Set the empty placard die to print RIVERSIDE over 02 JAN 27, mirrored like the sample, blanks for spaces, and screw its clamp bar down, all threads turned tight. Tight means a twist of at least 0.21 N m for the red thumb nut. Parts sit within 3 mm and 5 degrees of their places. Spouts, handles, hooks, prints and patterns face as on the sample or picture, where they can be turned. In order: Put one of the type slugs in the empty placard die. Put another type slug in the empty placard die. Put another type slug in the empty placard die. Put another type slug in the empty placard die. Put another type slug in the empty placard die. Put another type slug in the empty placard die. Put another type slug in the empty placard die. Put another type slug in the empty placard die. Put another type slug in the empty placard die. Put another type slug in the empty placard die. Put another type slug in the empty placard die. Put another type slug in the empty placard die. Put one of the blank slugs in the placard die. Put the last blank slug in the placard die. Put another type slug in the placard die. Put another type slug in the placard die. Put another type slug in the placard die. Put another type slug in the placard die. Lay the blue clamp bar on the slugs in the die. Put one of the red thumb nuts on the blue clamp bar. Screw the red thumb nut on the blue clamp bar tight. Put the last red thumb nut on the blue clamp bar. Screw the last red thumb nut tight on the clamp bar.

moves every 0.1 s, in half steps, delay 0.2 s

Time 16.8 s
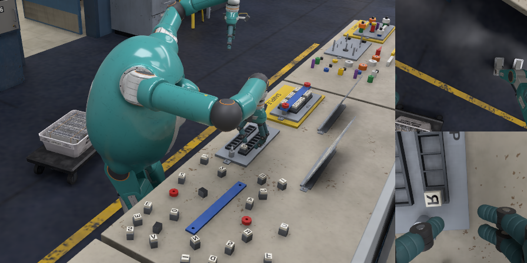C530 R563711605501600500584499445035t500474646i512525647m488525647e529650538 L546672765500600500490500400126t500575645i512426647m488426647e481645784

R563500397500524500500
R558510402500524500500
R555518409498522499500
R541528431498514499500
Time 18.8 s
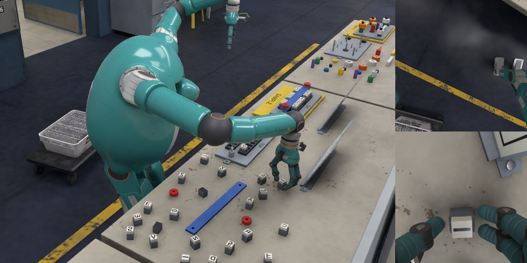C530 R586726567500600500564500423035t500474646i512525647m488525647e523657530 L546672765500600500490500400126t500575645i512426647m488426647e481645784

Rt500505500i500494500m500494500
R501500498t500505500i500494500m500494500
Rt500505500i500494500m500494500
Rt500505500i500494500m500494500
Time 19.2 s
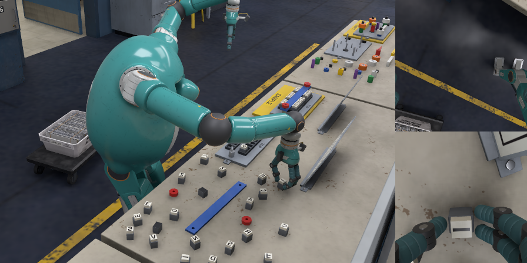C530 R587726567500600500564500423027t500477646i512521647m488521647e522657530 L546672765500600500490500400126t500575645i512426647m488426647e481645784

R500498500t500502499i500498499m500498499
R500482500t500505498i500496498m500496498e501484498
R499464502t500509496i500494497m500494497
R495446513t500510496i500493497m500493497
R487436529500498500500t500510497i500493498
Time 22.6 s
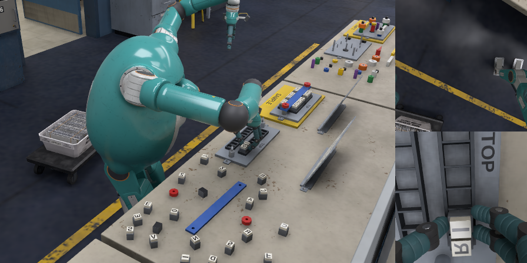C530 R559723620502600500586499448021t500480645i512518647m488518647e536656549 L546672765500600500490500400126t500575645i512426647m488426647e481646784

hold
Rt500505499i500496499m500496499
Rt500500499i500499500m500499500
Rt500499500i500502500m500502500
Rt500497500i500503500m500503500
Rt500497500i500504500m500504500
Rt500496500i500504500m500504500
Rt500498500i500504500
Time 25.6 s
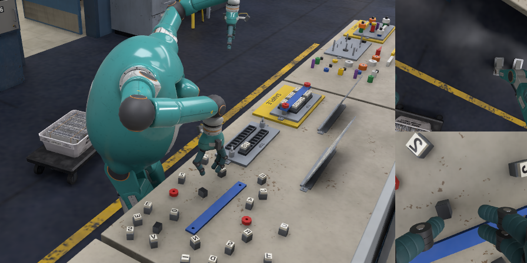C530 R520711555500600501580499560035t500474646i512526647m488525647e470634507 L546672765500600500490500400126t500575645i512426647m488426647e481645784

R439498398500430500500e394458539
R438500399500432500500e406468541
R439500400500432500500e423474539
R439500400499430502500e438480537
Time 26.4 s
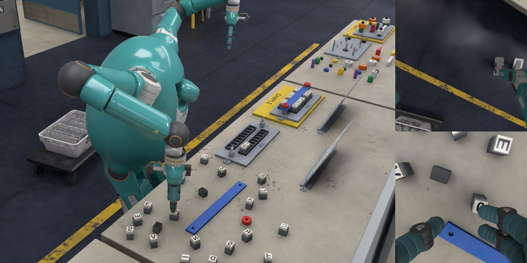C530 R494711511500600501492499600035t500474646i512526647m488525647e429619521 L546672765500600500490500400126t500575645i512426647m488426647e481646784

R457532428500478500500
R478538461
R491526486497496501500
R497510496
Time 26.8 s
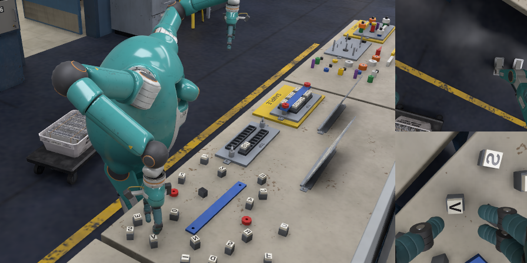C530 R483716493500600501469499595035t500474646i512526647m488525647e425619523 L546672765500600500490500400126t500575645i512426647m488426647e481645784

hold
hold
R503516499500502500500
R504532500
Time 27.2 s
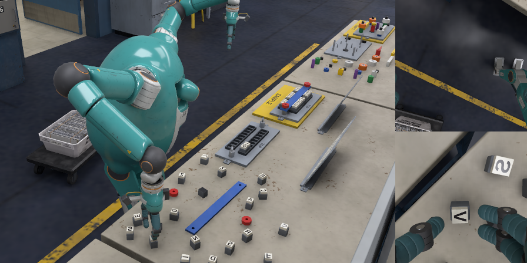C530 R482718492500600500468500595035t500474646i512526647m488525647e426620522 L546672765500600500490500400126t500575645i512426647m488426647e481645784

R504540500500502500500
R503536499
R500522500
hold
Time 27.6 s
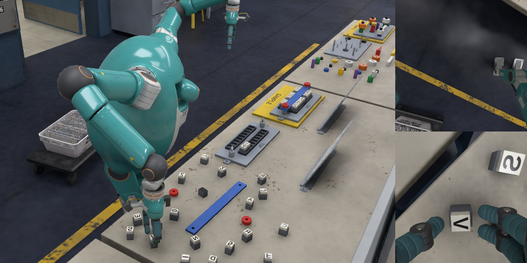C530 R483725492500600500469500595035t500474646i512526647m488525647e429621520 L546672765500600500490500400126t500575645i512426647m488426647e481645784

hold
hold
R500500500t500505500i500495500m500494500
R500500500500502500500
Rt500505500i500495500m500494500
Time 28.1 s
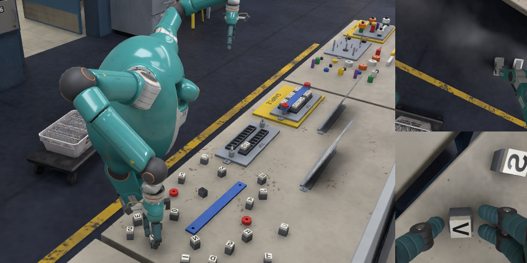C530 R483727492500600500469500595034t500474646i512525647m488525647e431622519 L546672765500600500490500400126t500575645i512426647m488426647e481645784

Rt500505500i500495500m500494500
Rt500505500i500495500m500494500
R500496500t500500499i500495500m500499500
R500478500t500504498i500498499m500496498
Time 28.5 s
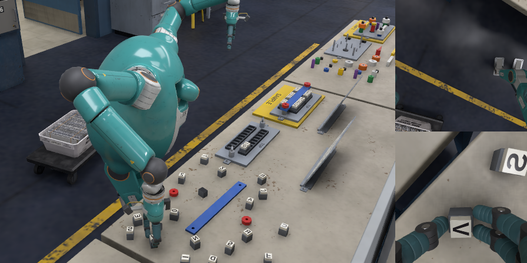C530 R483727492500600500470500595023t500479646i512520647m488519647e431621519 L546672765500600500490500400126t500575645i512426647m488426647e481645784

R503456504t500508497i500496498m500494497
R510434516t500512496i500495497m500492497
R523422534500504500500i500494498
R541438564500516500500t500510497e486492513
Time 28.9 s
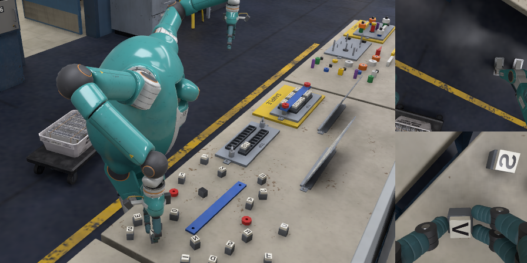C530 R483720492500600500470500595022t500479645i512519646m488518647e428620520 L546672765500600500490500400126t500575645i512426647m488426647e481645784

R555462592500528500500e505498498
R564484606500542500500
R567496610500556500500
R567502610502564501500
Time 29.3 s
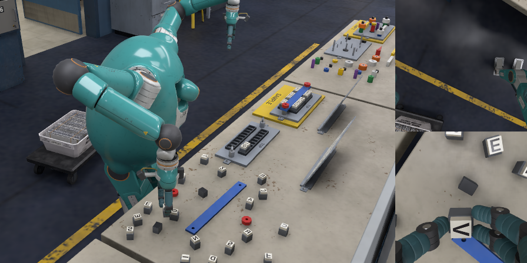C530 R492708508500600499485501599021t500480645i512519646m488518647e426618523 L546672765500600500490500400126t500575645i512426647m488426647e481645784

R566502607503568499500
R565502604501568498500
R562500605501568498500
R564500606501570498500
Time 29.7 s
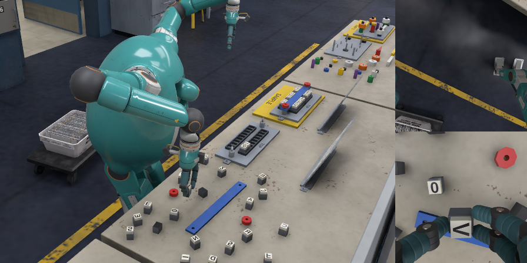C530 R507708532499600500531500595021t500480645i512519646m488518647e438620516 L546672765500600500490500400126t500575645i512426647m488426647e481645784

R564500606501570498500
R566500607501570498500
R567500610501572498500e650562498
R569502613501572498500e659552520
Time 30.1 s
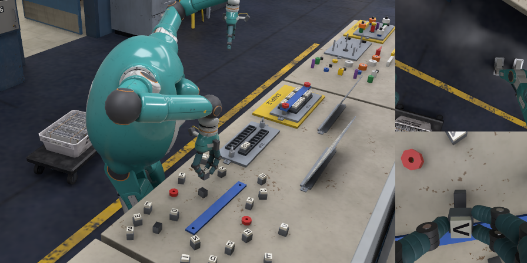C530 R520708555500600500573500568021t500480645i512519646m488518647e461630508 L546672765500600500490500400126t500575645i512426647m488426647e481645784

R568500612501572498500
R568500612501572498500
R567502614501572498500
R567502614501572498500
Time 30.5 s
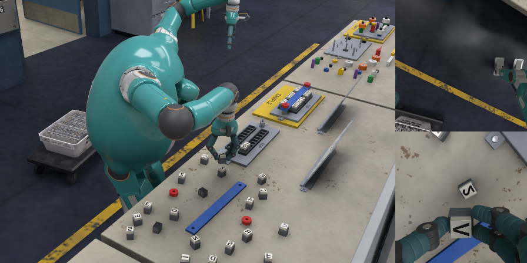C530 R535708579501600500598499522021t500480645i512519646m488518647e495642511 L546672765500600500490500400126t500575645i512426647m488426647e481645784

R565500613501570498500e607514593
R566502611501562498500
R566502611501552498500
R560516601501538498500
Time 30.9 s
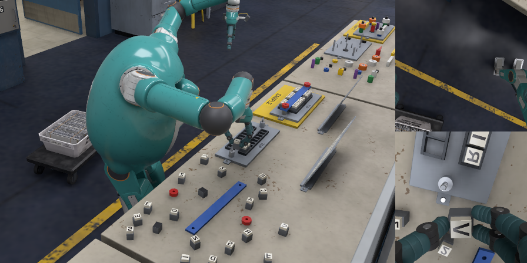C530 R549708603501600500596499471021t500480645i512519646m488518647e522648530 L546672765500600500490500400126t500575645i512426647m488426647e481645784

R551532588501522498500
R532544555501510498500
R513546523
R503534504
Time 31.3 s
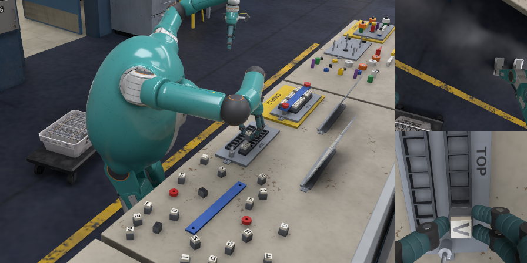C530 R561713624501600499586499449021t500480645i512519646m488518647e537652551 L546672765500600500490500400126t500575645i512426647m488426647e481646784

hold
R500502500
hold
hold
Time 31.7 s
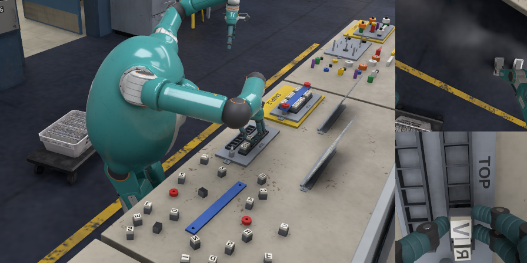C530 R562719625502600500585498448021t500480645i512519646m488518647e538656554 L546672765500600500490500400126t500575645i512426647m488426647e481646784

R500502500503498499500
R500506500503494499500
R500508500502494501500
R500508500
R500510500
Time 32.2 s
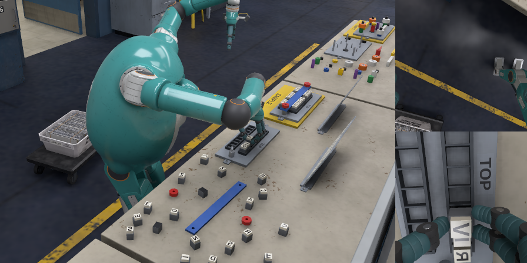C530 R562719625502600501586499450021t500480645i512519646m488518647e538657554 L546672765500600500490500400126t500575645i512426647m488426647e481646784

R500510500
R500510500
R500510500
R500508500
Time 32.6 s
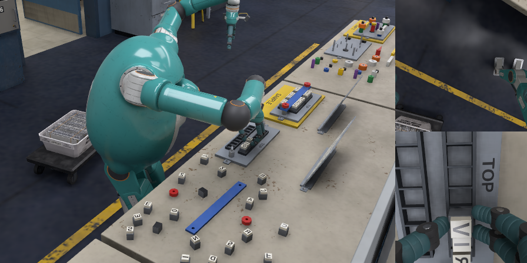C530 R562721626502600501587499451021t500480645i512519646m488518647e538658554 L546672765500600500490500400126t500575645i512426647m488426647e481646784

R500506500
hold
hold
Rt500508497m500493498
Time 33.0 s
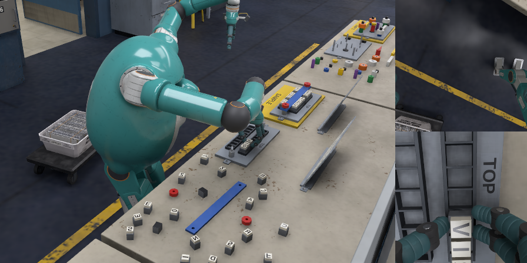C530 R562723625502600501587499451021t500480645i512519646m488518647e538659554 L546672765500600500490500400126t500575645i512426647m488426647e481646784

Rt500504499i500497499m500497499
Rt500499500i500501500m500501500
Rt500498500i500502500m500502500
Rt500497500i500503500m500503500
Rt500496500i500504500m500504500
Rm500504500
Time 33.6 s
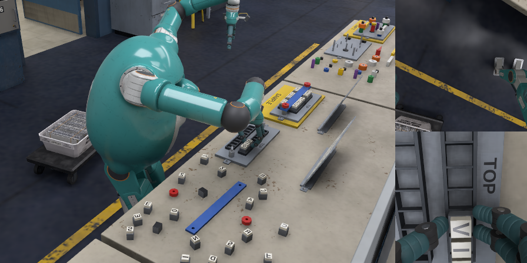C530 R562723626502600501587499451025t500478646i512520646m488520647e538659554 L546672765500600500490500400126t500575645i512426647m488426647e481646784

hold
hold
hold
hold
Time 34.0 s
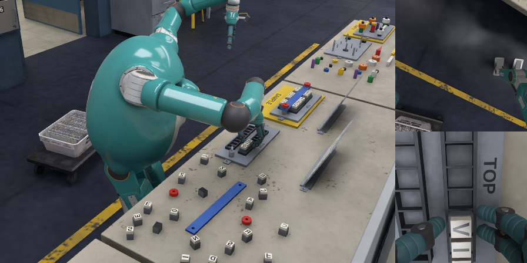C530 R562723625502600501587499451033t500475646i512524647m488524647e538659554 L546672765500600500490500400126t500575645i512426647m488426647e481646784

R500486500e499484497
R499466497t500499500i500501500m500501500
R499458472
R494464438500498500500i500501500
R491476405500488500500i500501500
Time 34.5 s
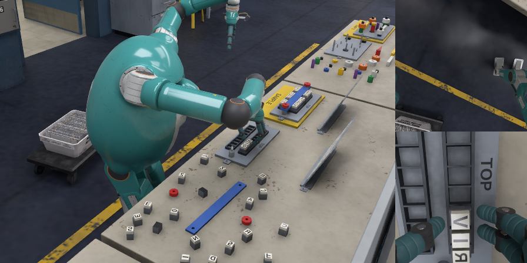C530 R562718625502600502587499451033t500474646i512524647m488525647e538656553 L546672765500600500490500400126t500575645i512426647m488426647e481645784

R489490383499478502500
R487498374499470502500
R488498372499462502500
R488500372499456502500e416480420
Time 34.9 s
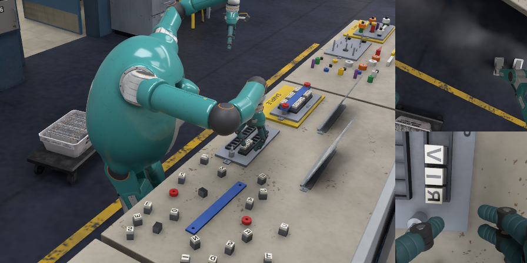C530 R560714603502600502592499461035t500474646i512525647m488525647e529653537 L546672765500600500490500400126t500575645i512426647m488426647e481645784

R488500372499454502500e415476430
R487500371499452502500
R487500371499452502500
R490500373498454499500
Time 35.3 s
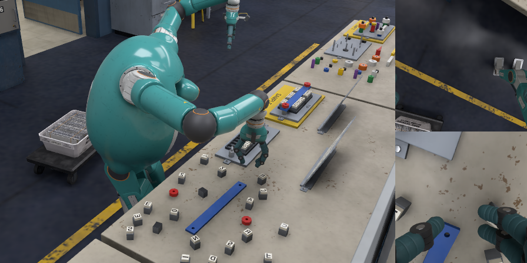C530 R558714575501600502600500492035t500474646i512525647m488525647e511649519 L546672765500600500490500400126t500575645i512426647m488426647e481645784

R488500372497454501500
R488500372499452502500
R488500372499452502500
R487500371500454500500
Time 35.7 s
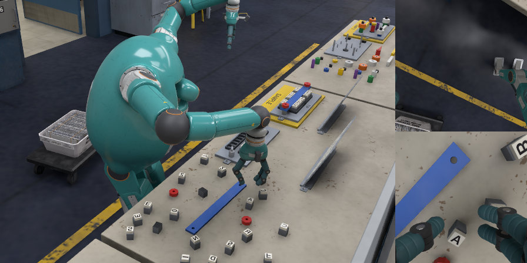C530 R555714547500600501596500526035t500474646i512525647m488525647e493645510 L546672765500600500490500400126t500575645i512426647m488426647e481646784

R488500372498456499500
R488504376498462499500
R489508383499472502500e481494497
R491516409499482502500e489498499
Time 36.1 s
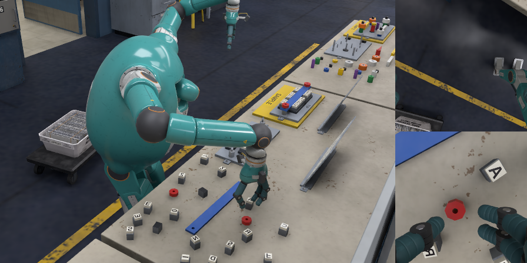C530 R553714519500600501583499556035t500474646i512525647m488525647e481642507 L546672765500600500490500400126t500575645i512426647m488426647e481645784

R495524441e498506499
R495520470e498506499
R498512490e500502500
hold
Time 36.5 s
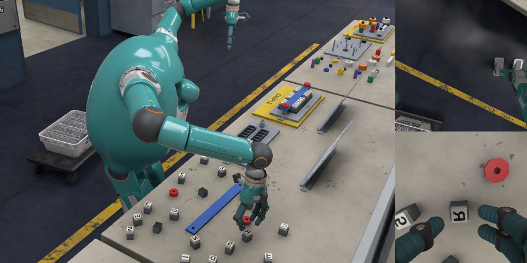C530 R551718502500600501576500565035t500474646i512525647m488525647e478642506 L546672765500600500490500400126t500575645i512426647m488426647e481645784

hold
R501514503
R503530504
R501538503500498500500
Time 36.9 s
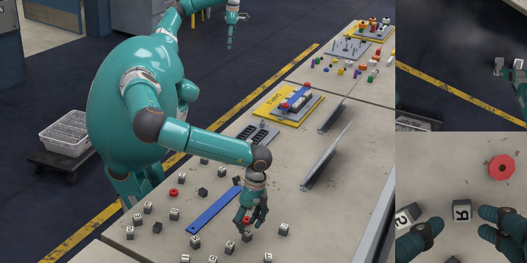C530 R551719501500600500576500565035t500474646i512525647m488525647e479642506 L546672765500600500490500400126t500575645i512426647m488426647e481646784

R502532501
R500518500
hold
hold
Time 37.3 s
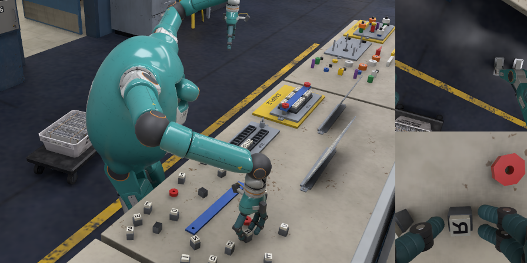C530 R551726502500600500576500566035t500474646i512525647m488525647e480645506 L546672765500600500490500400126t500575645i512426647m488426647e481646784

hold
R500500500t500505500i500495500m500494500
R500500500500502500500
Rt500505500i500495500m500494500
Rt500505500i500495500m500494500
Rt500505500i500495500m500494500
